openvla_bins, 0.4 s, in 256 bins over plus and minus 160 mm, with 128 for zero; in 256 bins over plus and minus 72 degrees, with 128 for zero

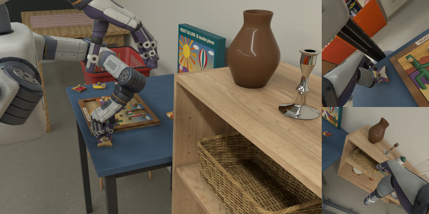R -79 -85 678, 0 91 42, 93 -15 34, 96, tips 15 -12 123, 21 106 124, 4 106 125, -13 107 122, -28 104 102. L -199 98 1206, -1 91 42, 93 -15 34, 8, tips 15 -30 124, 15 -64 125, 6 -43 74, -10 -40 66, -21 -39 60. Camera 624, 0 -91 -42

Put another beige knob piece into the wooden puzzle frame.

128 128 128 128 128 128 255 128 128 128 128 128 128 128 128 128 128 128 128 128 128 128 128 131 129 128 128 128 0 128 122 128 128 132 128 128 128 128 128 128 128 128 128 128
